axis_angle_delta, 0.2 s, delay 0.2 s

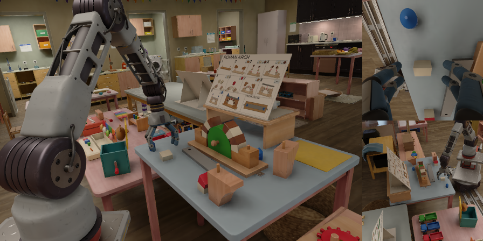R 808 -184 60, -14 -7 -99, 46 -89 0, 85, tips 18 -51 146, 18 50 147, -18 50 146, -18 -50 146. Base. Camera -126 -319 472, 95 5 -31, 2 -100 -9

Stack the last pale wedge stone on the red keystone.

position: 0.0 0.0 -0.7; gripper: 8.2; thumb: 0.0 0.4 0.0; index: 0.0 -0.1 0.0; middle: 0.0 -0.1 0.0; ring: 0.0 0.0 0.0
base: 0.0 0.0 0.0
